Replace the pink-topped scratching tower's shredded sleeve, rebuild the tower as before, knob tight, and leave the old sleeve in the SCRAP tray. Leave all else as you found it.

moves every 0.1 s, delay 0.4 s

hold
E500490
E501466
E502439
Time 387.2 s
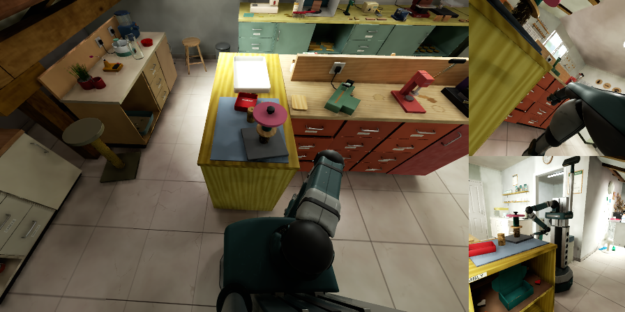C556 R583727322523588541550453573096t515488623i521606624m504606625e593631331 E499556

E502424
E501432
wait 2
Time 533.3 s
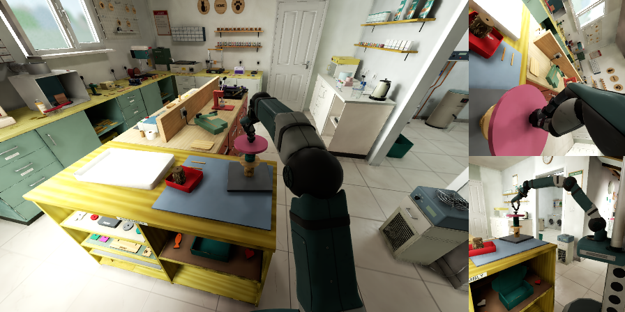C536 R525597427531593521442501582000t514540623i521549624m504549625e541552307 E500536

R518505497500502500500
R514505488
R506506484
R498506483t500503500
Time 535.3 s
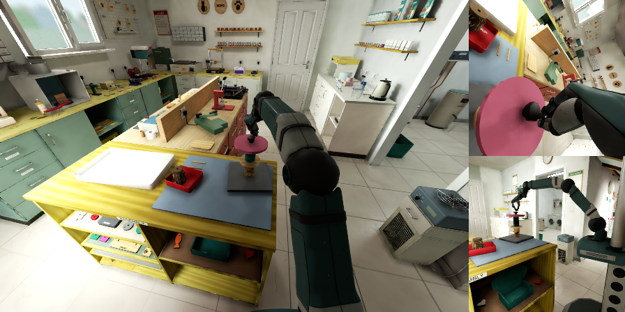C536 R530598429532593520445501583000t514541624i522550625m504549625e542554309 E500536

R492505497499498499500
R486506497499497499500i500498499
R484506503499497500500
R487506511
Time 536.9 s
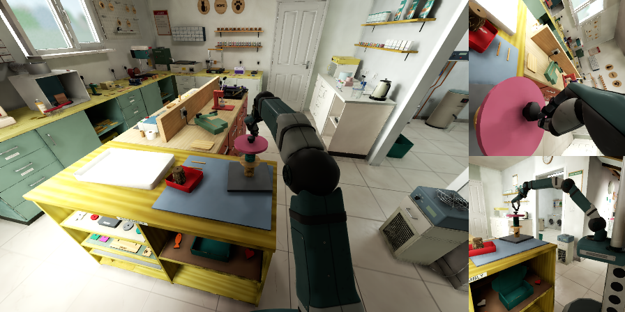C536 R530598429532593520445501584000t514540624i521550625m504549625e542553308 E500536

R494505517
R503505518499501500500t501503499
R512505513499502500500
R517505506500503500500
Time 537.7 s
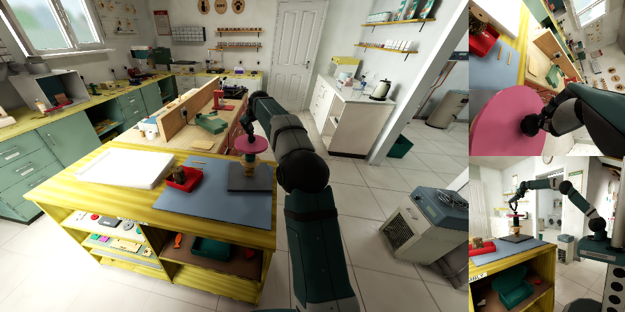C536 R525598433531593520443501582000t514539624i521548625m504549625e541558313 E500536

R491506489498498500500
R486504497
R489499500499498500500t501503500
R494493500
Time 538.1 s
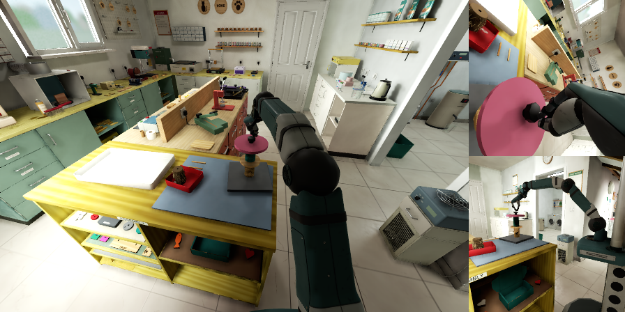C536 R530598429532593521445500583000t514540623i521551626m504549625e542553308 E500536

R498492500
R500496500
hold
Ri500498499
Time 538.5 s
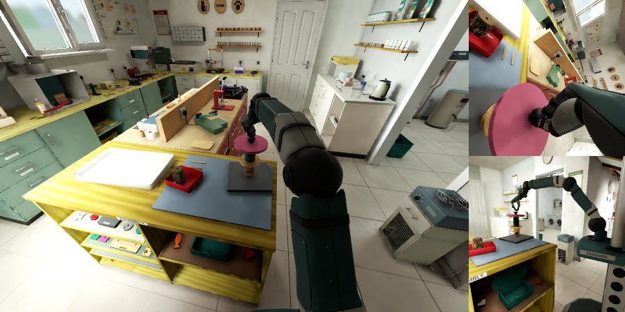C536 R526598426531593520443501582000t514540624i521549625m504549625e541552306 E500536

Ri500499499m500500499
R500495500t500494500i500507501m500508501
R500491500t500479501i501520502m500520502
R500490501501499499500t500469501i501527501m500531501
R500493502502498499500t500473500i500527499m500524499
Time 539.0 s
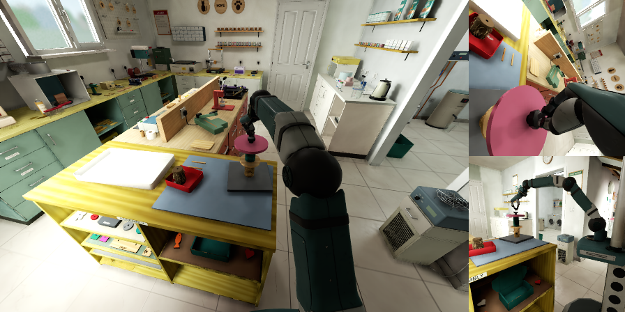C536 R525596426531593520442502582000t514541624i522551625m504549625e541552306 E500536

R499500503503496497500t501484499m500517498
R498506505504494496500t501494499i499509499m500508499
R499508505504494496500i499503500
R499507504504496497500
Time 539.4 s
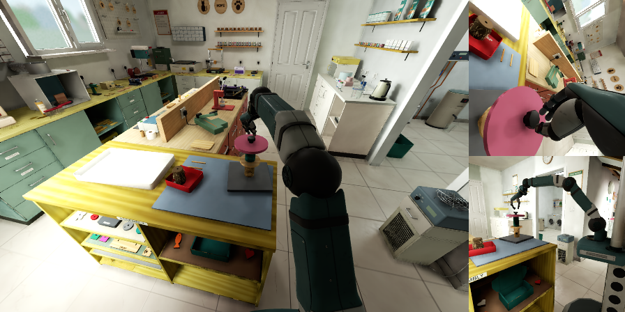C536 R525593426532593521442501581027t514525625i522567627m504567627e541552306 E500536

R500504502502498498500
R500501500501499499500
hold
hold
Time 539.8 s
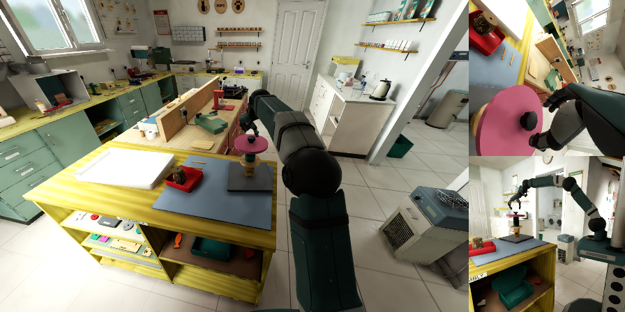C536 R525594428535590528437501577059t515510624i522584625m504584625e541552306 E500536

hold
hold
R500503500t500506500i500496500m500495500
R500507500
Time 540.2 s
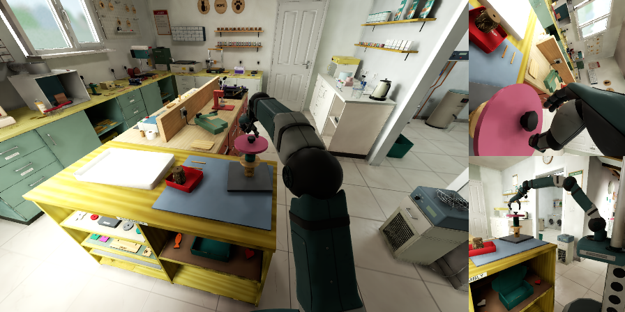C536 R525595429536588531435500576060t515509624i521584626m504584625e541551305 E500536

R500512501t500506500i500496500m500495500
R500515501t500505500i500495500m500495500
R500513500t500504500i500495500m500495500
R500508500i500495500m500495500
R500504499t500503500i500494500m500495500
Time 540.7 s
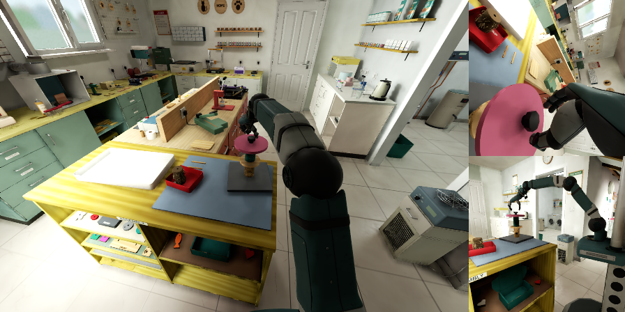C536 R525597429536588531435500576053t515513624i521582626m504581625e541551305 E500536

Rt500503500i500494500m500495500
Rt500504500i500494500m500495500
Rt500499500i500494500m500495500
Ri500494500m500495500
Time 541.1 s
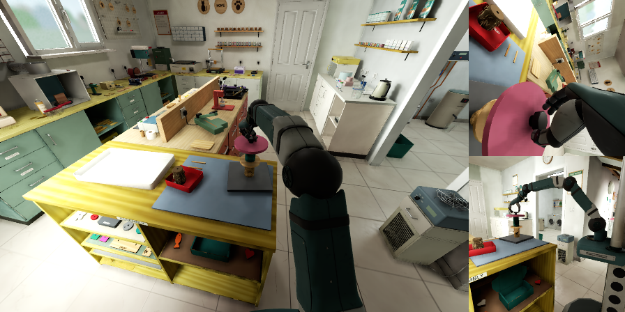C536 R525602429536588531435500576043t515518624i521576626m504575625e541551306 E500536

Ri500499500m500495500
Rt501508499i500494498m500498499
R501500500t502525494i499485495m500494497
Rt504538488i499475491m501489495
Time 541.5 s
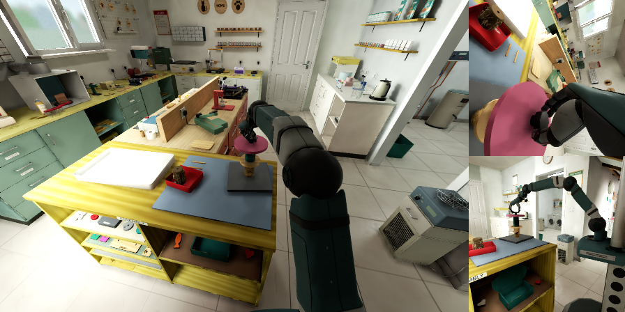C536 R525602429536588531435500576036t515519624i521570626m504569625e541551305 E500536

R501500500498503503500t504542484i499472489m501486494
R501499501496507506500i499472489
R502499502494511509500i497472489m500485495
R502499502492515511500t505541484
R503499503492517513500
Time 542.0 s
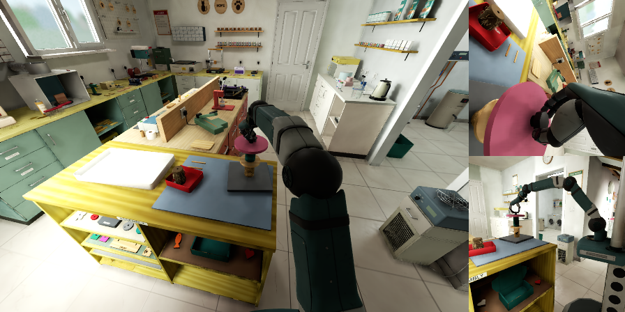C536 R525602429535589529436500577031t515521624i522567625m504567625e541552306 E500536

R504499503493518513500
R504499502494518513500
R504500502495519513500
R504500501497519514500
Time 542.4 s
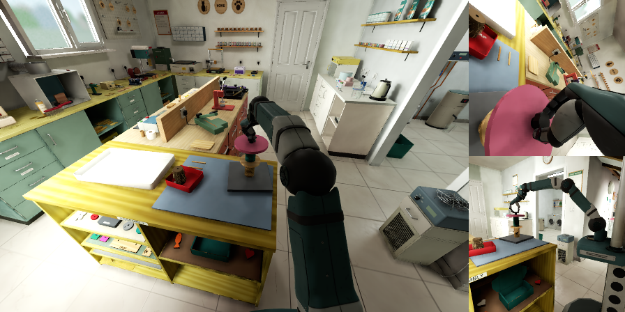C536 R525602429526595515450500587031t514520624i515567625m502566625e541554309 E500536

R504500500498519514500
R504500500498519514500t504542483i504471488m502488495
R504500500499519514500
R504501499500519514500
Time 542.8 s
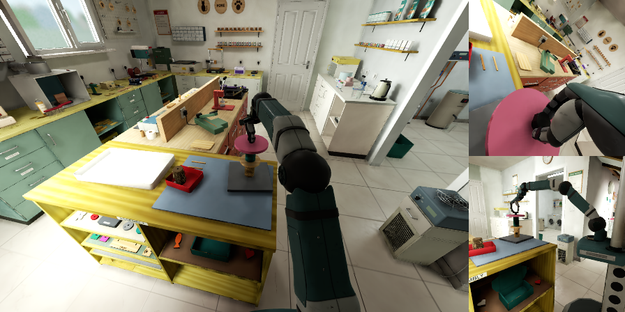C536 R525602430510600502475500597030t515520624i516567625m503565624e542558313 E500536

R505501499501519514500
R505501498502519515500
R505501498503519515500
R505502497504518515500
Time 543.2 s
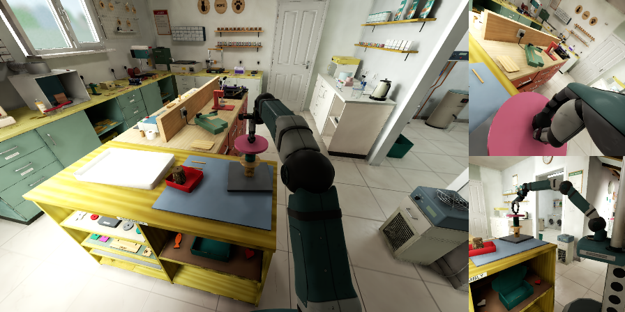C536 R526602430490599501503499600030t512520624i518566625m504566624e543557313 E500536

R505502497505517515500
R504502497505514513500
R503502498504510509500
R503502498502505505500t511541484
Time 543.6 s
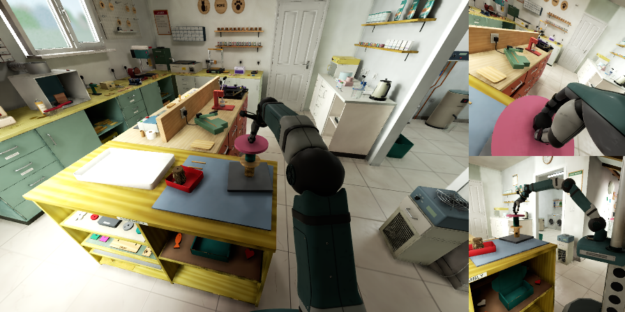C536 R526602430471595510529499596030t510521624i519566625m504567624e544553308 E500536

hold
hold
R502501499t509532490i501478492m500489497
R502500499t503511498i501492498m500496499
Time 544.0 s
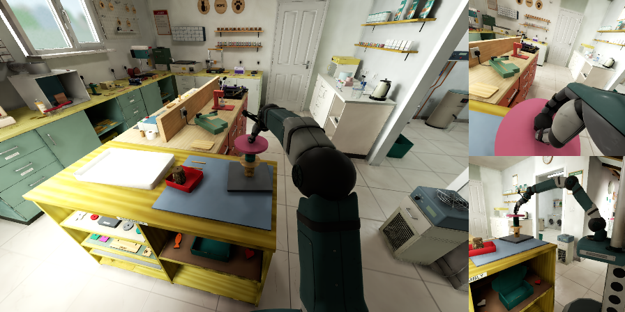C536 R526602430459589521545500589030t509521624i519566625m504567624e545550303 E500536

R502499499t500499500i500501500m500501500
R502497499t499497500i499503500m500503500
R502491499t500495500i499505500m500505500
R501486499t503491499i500512499m500512500
R500486499t505494500i501510500m500509501
R500489500t505498501i502506500m500505501
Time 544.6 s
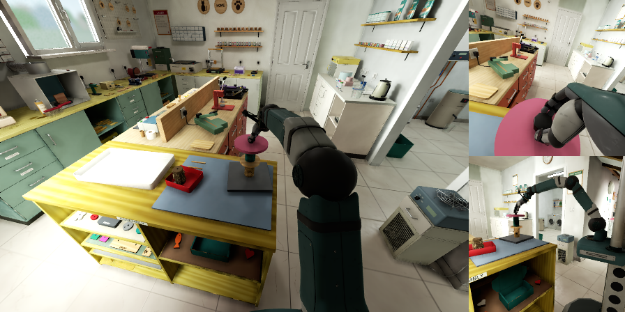C536 R526602429458588521546500589033t509520624i520567626m504568624e545549303 E500536

R500493500t503502501
hold
Rt501502500
hold
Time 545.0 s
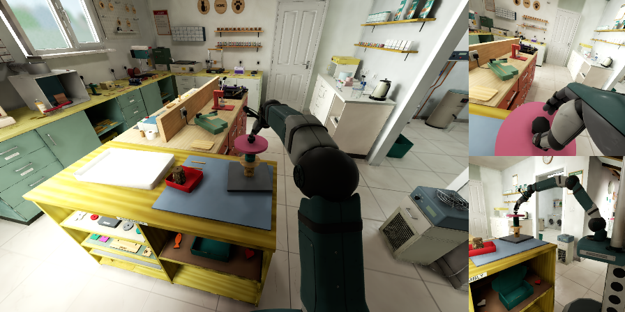C536 R527597429458588522546500589050t512513623i519578625m504578625e545549302 E500536

R500499500t501495500i500506500m500506500
R500494500t500482500i500518500m500518500
R501489499t500476500i500522500m500525500
R501485494t500480499
R502483487i500509498
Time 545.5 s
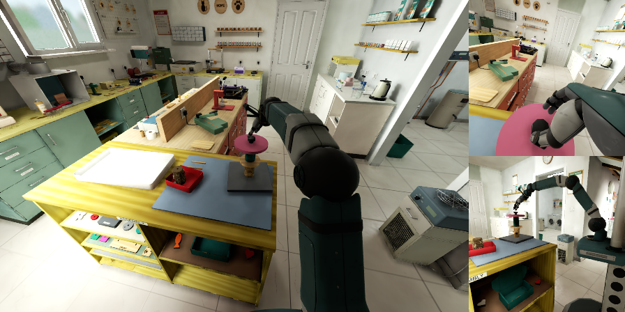C536 R527595429458588522546500589049t515515624i521579626m504579625e545549302 E500536

R503483475
R504482465
R505482461
R505485464499501500500
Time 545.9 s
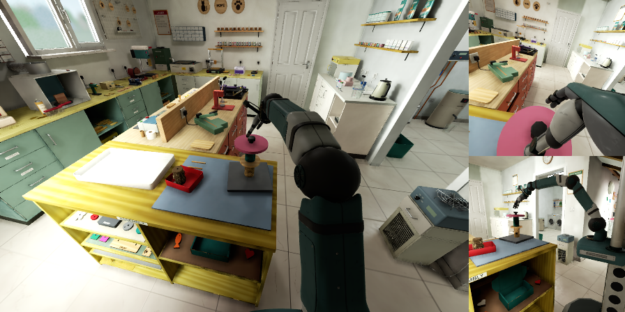C536 R527591428458588522546500589093t515493624i521601626m504601626e545548301 E500536

R503490474
R501493484
R500496493
R500499498
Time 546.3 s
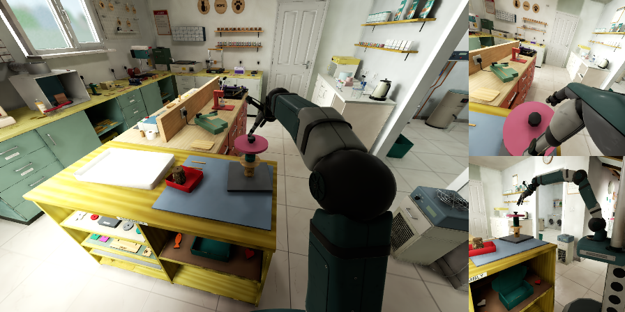C536 R528583415458588523546499589096t515490624i521600626m504604625e546541288 E500536

hold
hold
hold
hold
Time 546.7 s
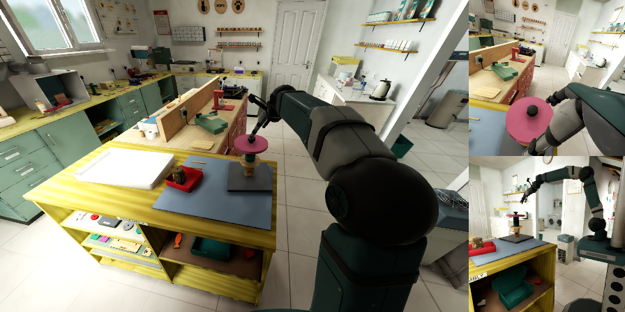C536 R529580407458588522547500588096t515490624i521600626m504604625e547538280 E500536

hold
hold
hold
hold
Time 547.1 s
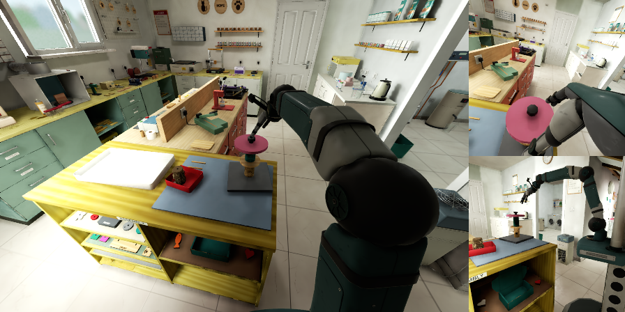C536 R529580407458588522547500588096t515490624i521600626m504604625e547538280 E500536

hold
hold
hold
hold
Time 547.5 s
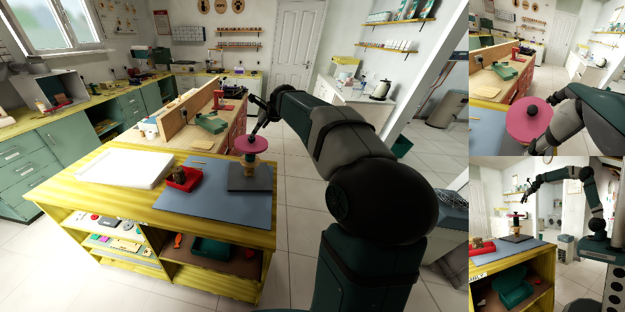C536 R529580407458588522547500588096t515490624i521600626m504604625e547538280 E500536

done
